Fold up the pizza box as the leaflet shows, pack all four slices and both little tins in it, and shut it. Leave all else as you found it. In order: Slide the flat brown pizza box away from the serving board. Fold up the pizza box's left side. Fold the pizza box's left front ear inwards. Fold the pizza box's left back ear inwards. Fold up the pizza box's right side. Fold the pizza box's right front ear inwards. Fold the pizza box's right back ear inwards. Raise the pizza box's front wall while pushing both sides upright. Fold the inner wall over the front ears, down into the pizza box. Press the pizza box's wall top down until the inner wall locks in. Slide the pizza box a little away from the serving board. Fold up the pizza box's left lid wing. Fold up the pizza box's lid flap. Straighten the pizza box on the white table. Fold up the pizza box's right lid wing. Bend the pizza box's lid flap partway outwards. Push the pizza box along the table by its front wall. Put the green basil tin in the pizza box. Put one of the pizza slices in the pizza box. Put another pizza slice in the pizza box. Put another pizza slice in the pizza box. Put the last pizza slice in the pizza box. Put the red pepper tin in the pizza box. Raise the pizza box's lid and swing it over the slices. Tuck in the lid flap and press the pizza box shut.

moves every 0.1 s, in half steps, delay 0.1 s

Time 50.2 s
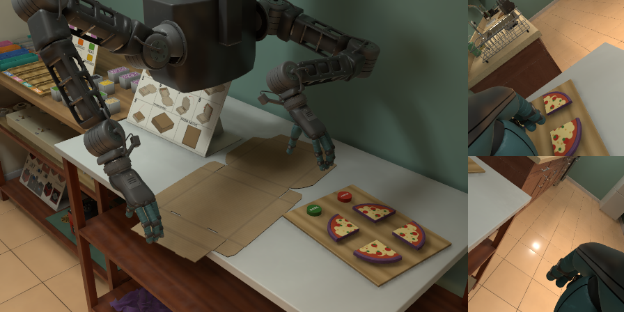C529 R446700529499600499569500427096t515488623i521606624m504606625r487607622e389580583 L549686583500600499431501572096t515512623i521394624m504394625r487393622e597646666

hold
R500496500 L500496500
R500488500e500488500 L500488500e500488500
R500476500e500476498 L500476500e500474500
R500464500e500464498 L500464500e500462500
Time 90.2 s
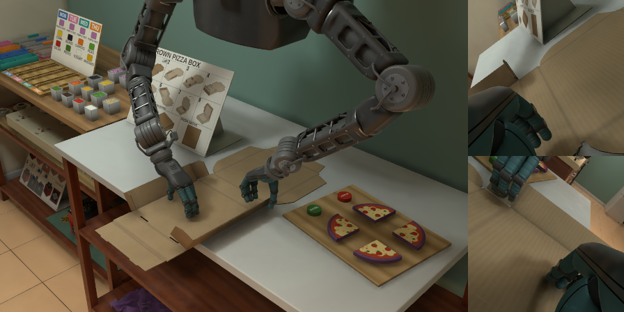C529 R462731596501600498570498428096t515492623i521604625m504604626r487605621e423656695 L519725593499600500569501427049t515485624i521421625m504421625r488421622e592617536

L458496558
Rt501502501 L444490540
Rm501494501 L434488518
L434488488t500498500
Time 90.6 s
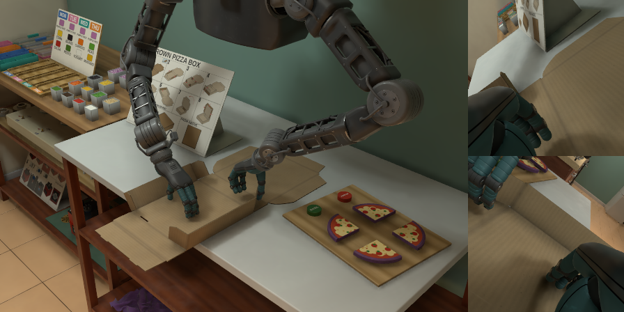C529 R462731596501600498570498428096t515492623i521604625m504604626r487605621e423656695 L510725603500600500569500427051t515487624i521421625m504421625r488421622e589628542

Rt501502500 L442490464
L462494444t499497500
L480502436
Rt501502501m500494501 L498510438
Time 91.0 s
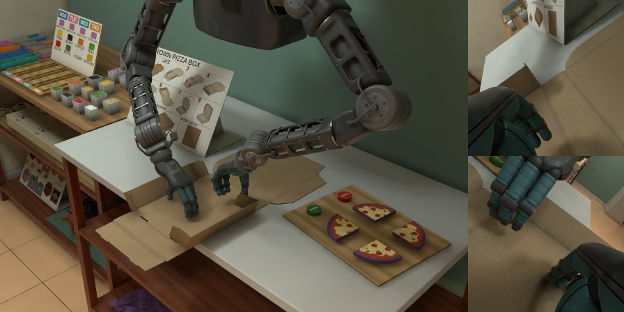C529 R462731596501600498570498428096t515492623i521604625m504604625r487605621e423656695 L499723595499600500569500427048t516484624i521421625m504421625r488421622e583630539

L506512452t498500500
L494502490t498501500
Rt501502500m500495501 L474486526
L464472544t499502500
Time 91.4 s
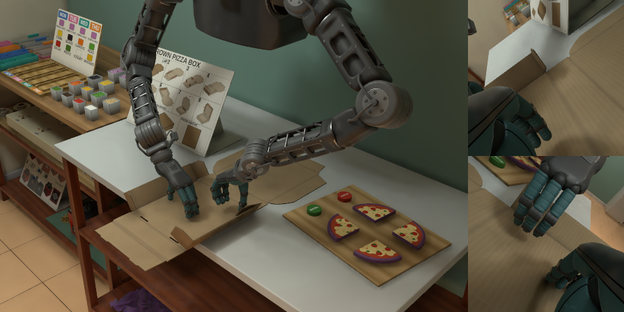C529 R462731596501600498570498428096t515492624i521604625m504603625r487605621e423656695 L498724588499600500569500427047t514483624i521421625m504421625r488421622e581627536

L470462538t500502500
Rm500495501 L488446522
L500434506t501501500
L506454500
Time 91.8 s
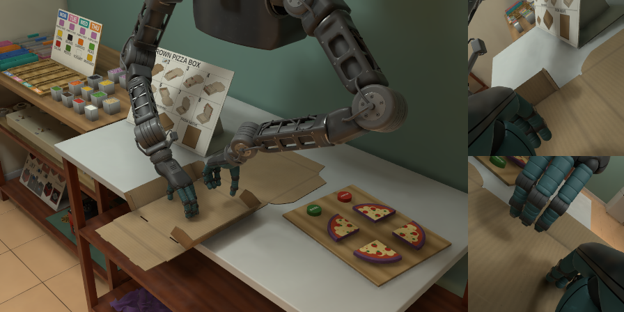C529 R462731596501600499570499428096t515493623i521604625m504604625r487605621e423656695 L493714594499600500569500427049t514485624i521421625m504421625r488421622e580630537

L502482500
hold
hold
hold
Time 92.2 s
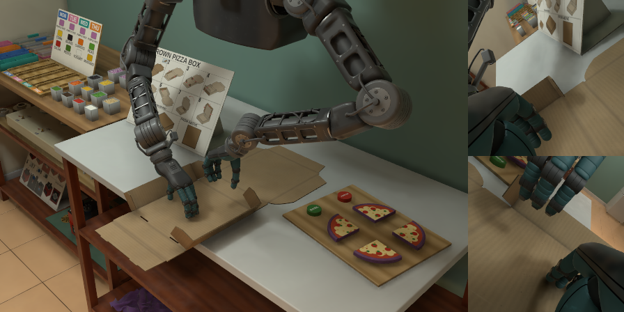C529 R462731596501600499570499428096t515493623i521604625m504604625r487605621e423656695 L494710594499600500569500427050t515485624i521421625m504421625r488421622e582627536

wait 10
Rm501495501
hold
hold
hold
hold
hold
hold
Rm500495501
hold
hold
hold
Rm500495502
hold
hold
hold
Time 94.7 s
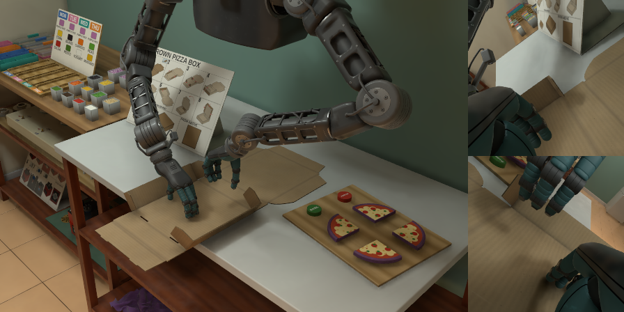C529 R462731596501600499570498428096t516493623i521604625m504604625r487605621e423656695 L494710594499600500569500427050t515485624i521421625m504421625r488421622e582627536

L516500464504516502500t500507500i500493500m500493500r500493500
Rm500495501 L532502426508532504500t500519500i500481500m500481500r500482500
L534502406508538506500t500523499i500477499m500477500r500477500
L526506418510538506500t500518499i500483499m500482500r500482499
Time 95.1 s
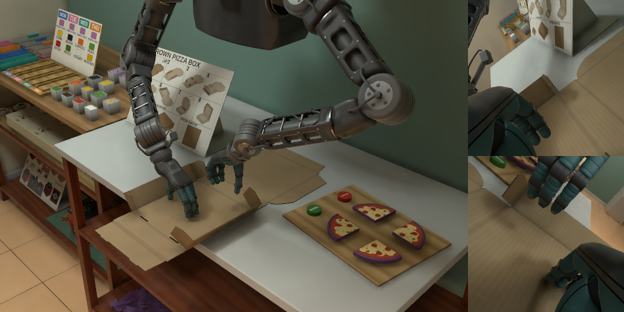C529 R462731596501600498570498428096t516493623i521604625m504604626r487605621e423656695 L497710587498600503560503420065t515493625i521413626m504413626r488413622e582621532

L512514434510538504500r500491499
L502522446510538504500
L494528456508538504500
L490532462506538502500
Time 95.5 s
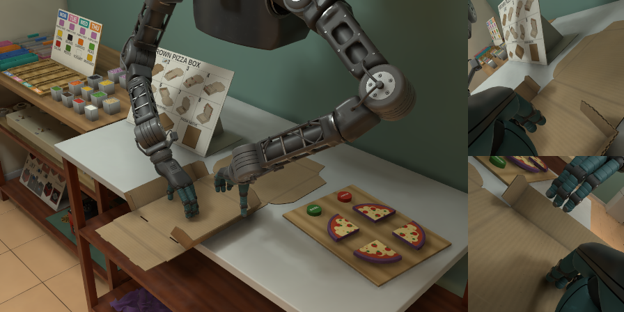C529 R462731596501600498570498428096t516493623i521604625m504604626r487605621e423656695 L500713572497599510535511407096t515511623i521396625m504395626r488395621e580618529

L482538476502540500500
L474540492498538500500
L468528518490534500500e436528498
Rm500496500 L468512536480530500500
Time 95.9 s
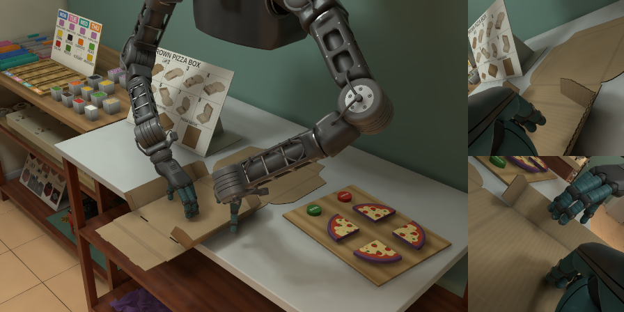C529 R462731596501600498570498428096t516493623i521604625m504604626r487605621e423656695 L497720566499599513508513401096t515511623i521396625m504395626r488395621e568626529

L474506540470524500500
L484508536464516502500
L490512530462508504500
L494516526462504504500t498497501
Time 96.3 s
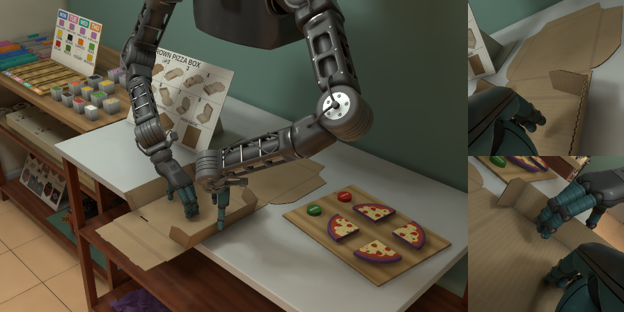C529 R462731596500600499570499428096t516493623i521604625m504604625r487605621e423655694 L491723572500600493490493401096t516513623i521396625m504395626r488395621e559629528

L496520522462502504500t498496501
R498504508t500501500m500496502 L498520520466500504500
R488472510504504500500 L500514514478500504500t499494502
R476434510504510498500
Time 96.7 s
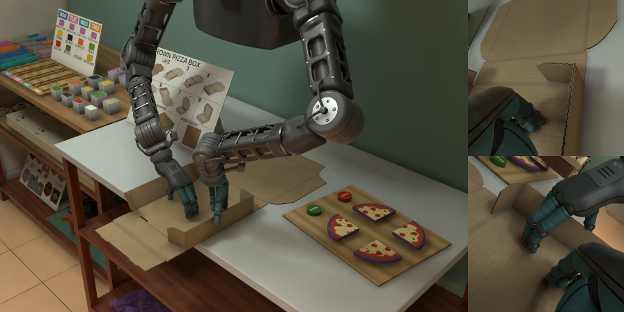C529 R462731596500600499570499428096t516493623i521604625m504605625r487605621e423655695 L490725575496594467489467406096t515512623i521396625m505398625r488395621e554632530

R462416504504520494500t499497501m500501500
R454426502508530490500t499496500m500503499 Lt497494502m499495501
R448440504510534488500m500503499 Lm498495501
R446450502510532486500m500502499 Lt497493502m498494501
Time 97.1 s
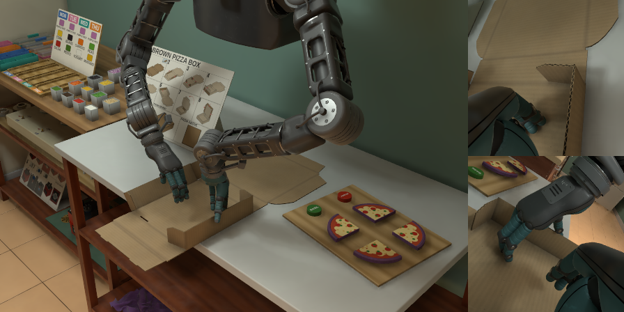C529 R455717597504600503559499419096t515491624i521604625m504602626r487605621e419652700 L490725576495593465489464407096t516513623i521396625m505399624r488395621e554632530

R442464500510530484500 Lt497492502m498494501
R438476498510530482500 Lt497493502m498493501
R434486498512530482500 Lt496493502m498493501
R434492498512528480500 Lm497492501
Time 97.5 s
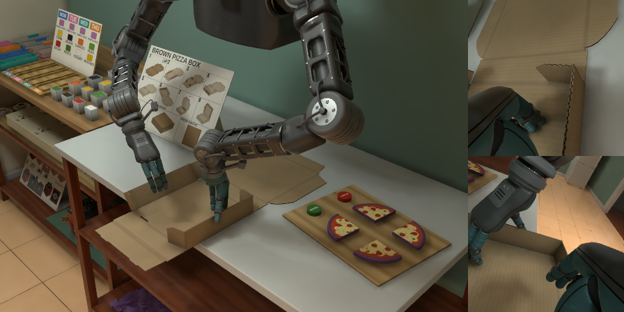C529 R444708597517598507539500408096t515490623i521604625m504604625r487605621e416649703 L490725576495593465489464407096t516511623i521396625m505398625r488395621e554632530

R434494496512528480500 Lt496493502
R434496498512528480500 Lm497492501
R436498498512528480500 Lm497491501
R438502498510528480500 Lm497491500
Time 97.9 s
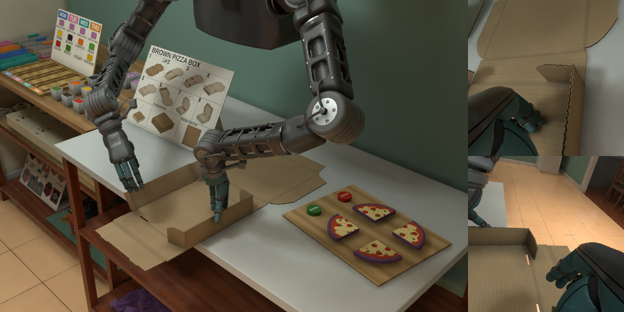C529 R431706596534594511519504402096t515490623i521604625m504604625r487605621e413647703 L490725576495594465489465407096t515511623i521396625m504398625r488395621e554632530

R442508498510530480500
R448516500508530480500 Lm497490499
R454524500506528480500
R460532500504528480500
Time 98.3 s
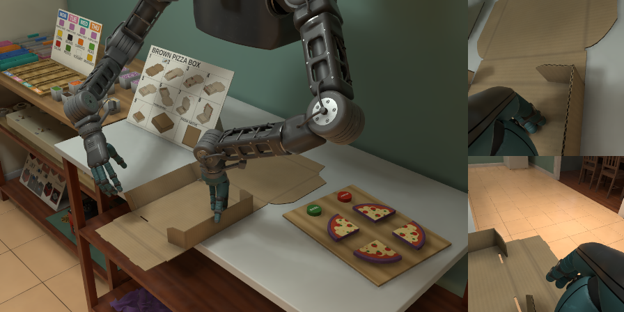C529 R419708595550586508498510401096t515490623i521604625m504604625r487605621e412647701 L490725576495594465489465407096t515510624i521396625m504397626r488395621e555632530

R464540500504530480500 Lm497489499
R468546502504530480500 Lt496495501
R472550500502530480500
R474552500500530480500
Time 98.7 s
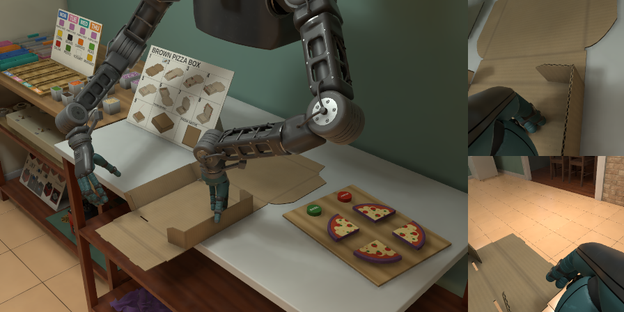C529 R412715594563578498479515403096t515490623i521604625m504604625r487605621e415650699 L490725575495594465489465407096t515509624i521396625m504397625r488395621e555632530

R474554500500530480500
R476550500500528480500 Lt496496501m496489499
R486532502502518488500 Lm496488499
hold
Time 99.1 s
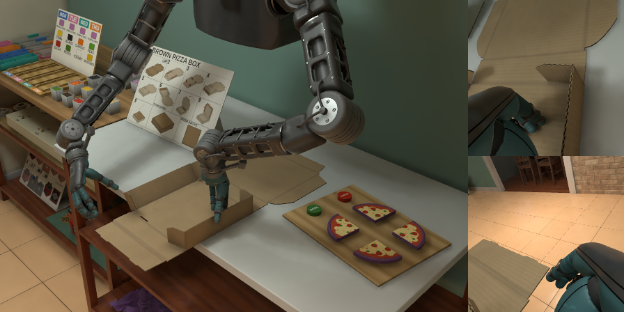C529 R407726592573567483461520410096t515490623i521604625m504604625r487605621e420654695 L490725575495594465489465407096t515510624i521396625m504397625r488395621e555632530

hold
R498500504 Lt497496501
R498506502 Lm497487499
R502534498
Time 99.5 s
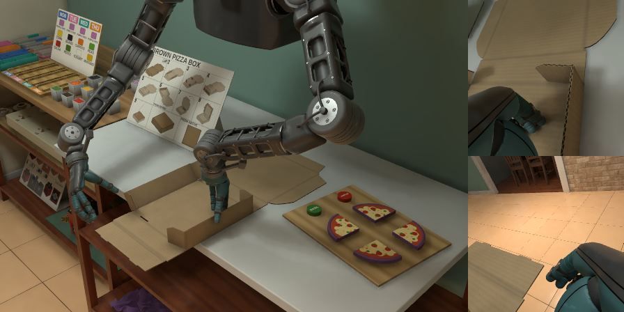C529 R407727592573566482459521411096t515490623i521604625m504604625r487605621e421654694 L490725575495594465489465407096t515510624i521396625m504397625r488395621e555632530

R510560490 Lt497496501
R524552476
R530522466 Lm497486499
R528496464502496504500 Lm497486498
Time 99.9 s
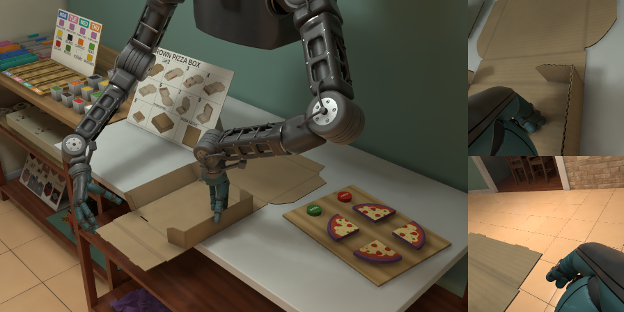C529 R410736589573566482459521411096t515490623i521604625m504604625r487605621e423656687 L490725575495594465489465407096t515510624i521396625m504397625r488395621e555632530

R518478466502492506500
R502456474502482508500 Lt497497501
R488438484502472512500
R490438496494470516500i502501500 Lm497485498
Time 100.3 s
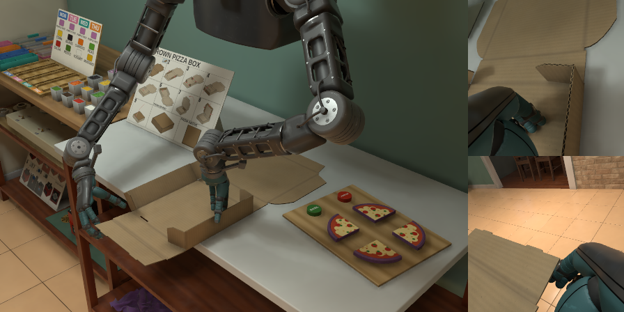C529 R414733582572568487464521409096t515490623i519603625m504604625r487605621e422656683 L490725575495594465489465407096t516511624i521396625m504397625r488395621e555632530

R498446508486472516500
R510458518480472516500i502501500
R512464520478474516500i502500500 Lt495496500
R516468520478476516500
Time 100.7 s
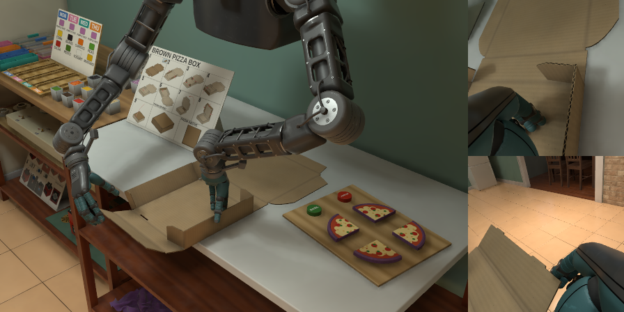C529 R413721583565576495482510402096t515490623i520605624m504604625r487605621e418654686 L490725576495594465489465407096t515510624i521396625m504395625r488395621e555632530

R518472522476476516500 Lt495497500
R520478524476476516500i502499500 Lt496499500m497488499
R522484524476476514500
R522490524474476512500i502500500 Lt497500500m496488499
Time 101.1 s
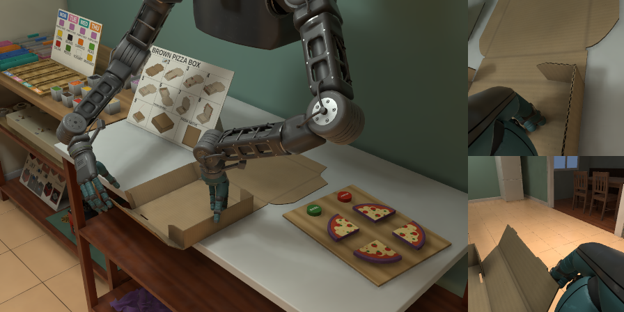C529 R416715586556582492499491400096t515490623i521604625m504604625r487605621e419653693 L490725575495594466489465407096t514508624i521396625m504395625r488395621e555632530

R520496524472476510500
R520500522472478508500i502503499 Lt498500500
R518502520472478508500i501503499 Lm496488499
R518508518472478508500
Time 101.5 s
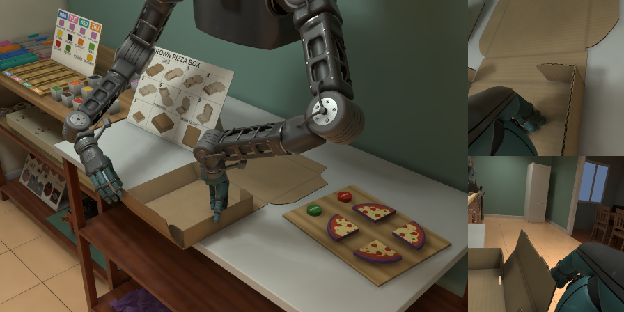C529 R420713590552584483516471406096t515490623i522602625m504604625r487605621e422654698 L490725576495594466489465407096t514509624i521396625m504395625r488395621e555632530

R516510512470482508500
R520510504472484504500 Lt499499499
R522510496474486504500
R528506482482490504500i500502499 Lm497488498
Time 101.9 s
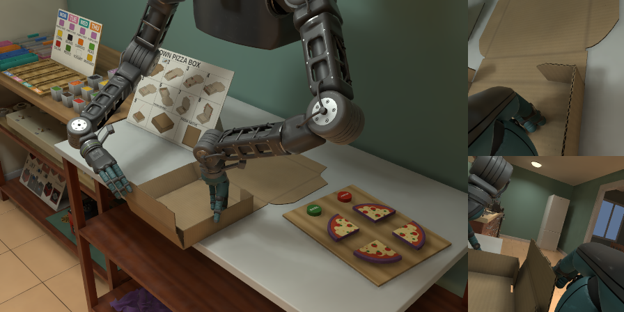C529 R424715591551582473530453417096t515490623i522604625m504604625r487605621e426656697 L490725576495594466488465407096t514510624i521396625m504396625r488395621e554632530

R534502474490496506500 Lt499499500
R534496470498500508500 Lt498497501
R530494474500504510500t501502501e504502504 Lt499497501
R520496484500504508500 Lt499496501
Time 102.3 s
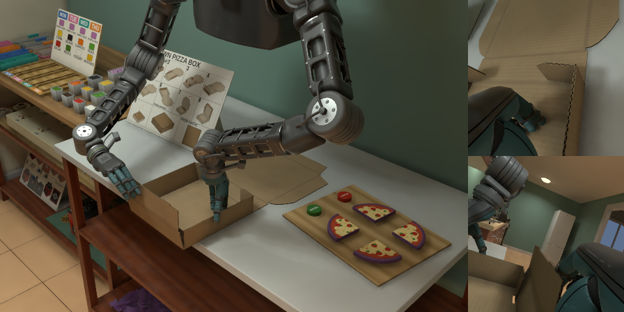C529 R430715586549581467536447423096t514487622i521602625m504604625r487605621e429658694 L490725576495594466488465407096t515509623i521396625m504396625r488395621e554632530

Rt502505502i501505498 Lm496488499
Rt502507502
Ri501506498 Lt498498500
Rt502507502 L502516502
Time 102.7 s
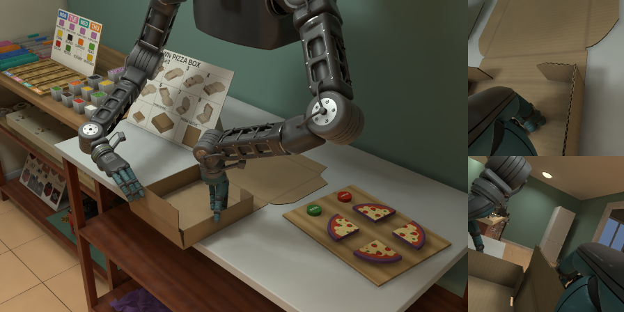C529 R432715584545583467536449422096t514486622i521602625m504604625r487605621e429658695 L490725576495594465488465407096t515508623i521396625m504395625r488395621e554632530

Rt502507502i501505498 Lm496489499
Rt502508502 Lt499498500
Rt503508502
Ri501502499
Rt503509502i501502499 Lt499498501
Ri501502499
Rt503508502i501502499
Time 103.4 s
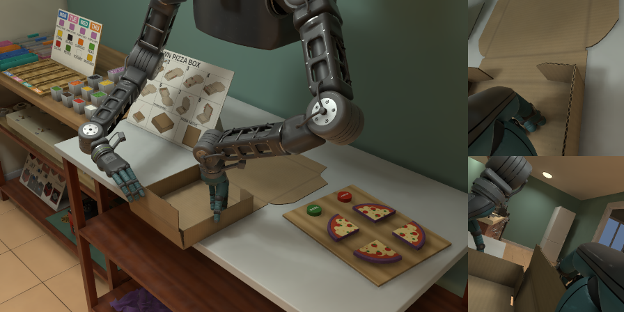C529 R432715584545583467536449422096t515488622i521605625m504604625r487605621e429658695 L490725576495594465488465407096t515508623i521396625m504395625r488395621e554632530

Rt503506501
Lt499497500
R504498502498500502500i501503498 Lt499498500
R508498510492496512500 Lm495489499
R514498516488492522500i501504498
R516500516488486526500
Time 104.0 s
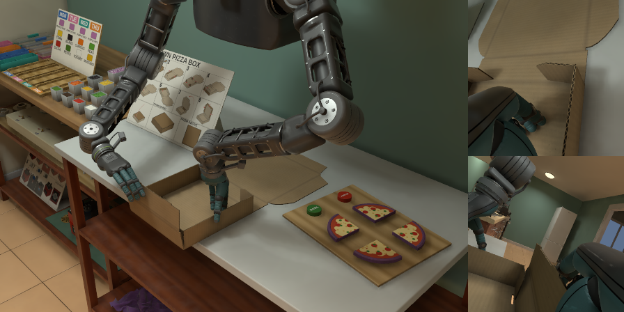C529 R432715585542584465540448424096t515490623i521604625m504604625r487605621e430658696 L490725576495594465488465407096t515508623i521396625m504395625r488395621e554632530

R518502512492480526500i501505498
R518506508500476524500
R520508508506476522500i502504498
R520512508510478524500 Lm496490500
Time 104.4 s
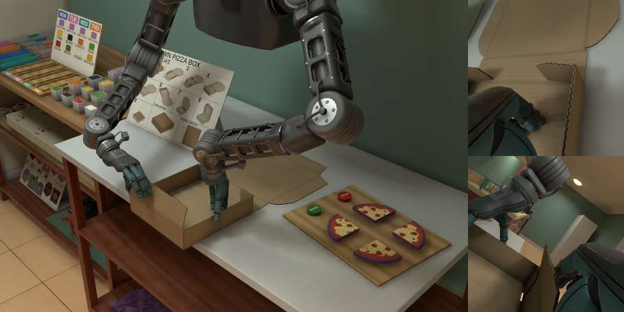C529 R434715587531588465558453434096t516492623i519606624m504604625r487605621e428657698 L490725576495594465488465407096t515508623i521396625m504395625r488395621e554632530

R522514506510482528500i504503498
R520516506508486532500t500501500i505503498
R520518506506492534500
R518518506498496534500i504504498
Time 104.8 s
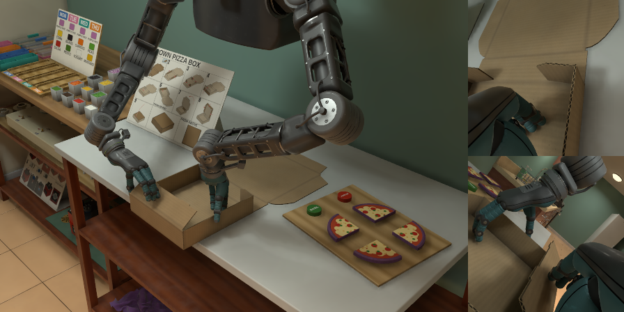C529 R437717587517595472574469440096t517492623i520606624m504604625r487605621e425656697 L490725576495594466488465407096t516508624i521396625m504395625r488395621e554632530

R514514506490500532500
R512514508486502530500t499502501 Lm495490499
R512514508486504528500
R510512506492502518500 Lt498498500
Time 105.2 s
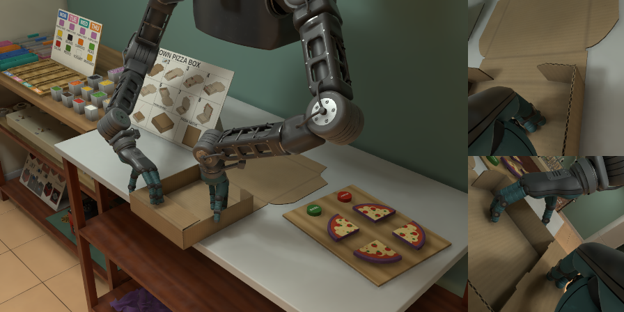C529 R438719588497594466579482442096t517491623i521605624m504604625r487605621e426655702 L490725576495594466488465407096t516508624i521396625m504396626r488395621e554632530

hold
Rt500504501i503505498
Rm501501501
hold
Rt499504500m502501501
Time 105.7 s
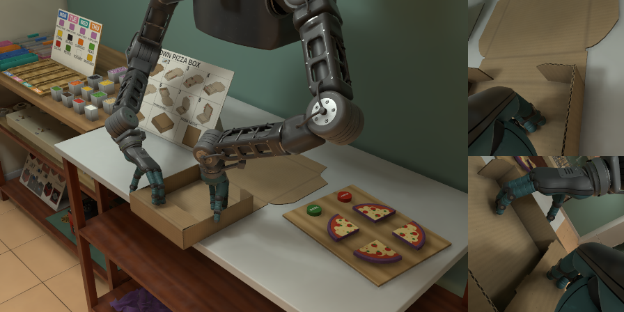C529 R438719588490592462580485442096t516491623i522607624m503604625r487605621e427655704 L490725576495594466488465407096t515507623i521396625m504396625r488395621e554632530

Ri501502498 Lt499499500m495489499
hold
Ri500501499
Rt499503501
Rm503501501
hold
Ri500502499
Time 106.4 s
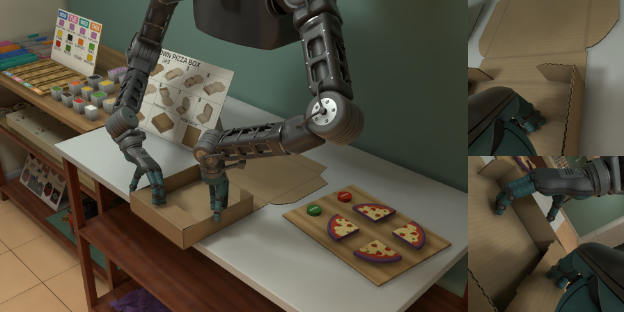C529 R439719588490592461580484442096t515490623i522607624m504605625r487605621e427655704 L490725576495594466488465407096t515507623i521396625m504396625r488395621e554632530

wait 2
Ri500501499m503499500
hold
Lm495489498
Ri500502499
hold
Rt500504501m502498501
hold
Lt500497502i500502501m497496501r500503500
Rt501504501m502497501 L504494498494490500500t500495502i500512501m499511501r500513500
